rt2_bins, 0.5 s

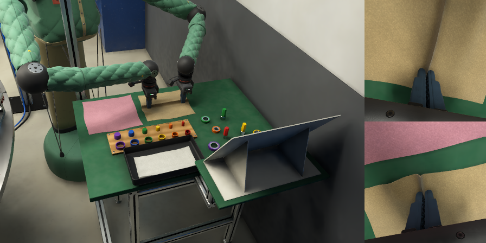R 604 171 794, 0 0 -100, -95 30 0, 2. L 659 345 794, 0 0 -100, -95 30 0, 2. Base. Camera 1679 -519 1771, -58 50 -64, 60 80 7

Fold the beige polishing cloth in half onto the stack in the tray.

0 128 129 142 128 128 128 255 127 128 142 128 128 128 255 128 128 128
